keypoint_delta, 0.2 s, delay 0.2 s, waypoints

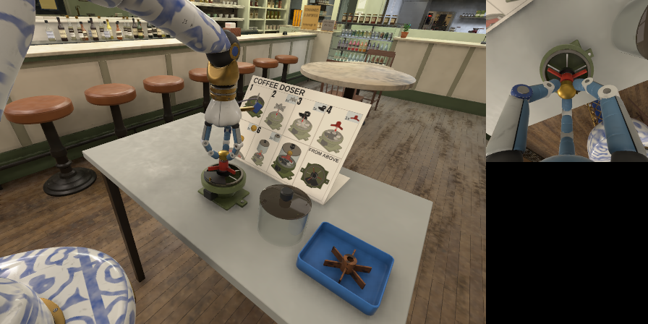R -37 321 554, 1 100 0, -15 0 -99, 24, tips 0 -20 146, 17 9 147, -18 10 146. Base. Camera 1280, 2 53 85, 100 -4 0

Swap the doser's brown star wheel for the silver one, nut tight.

R500498500479500505521500495t500496500i503502500m497502500 B500500500
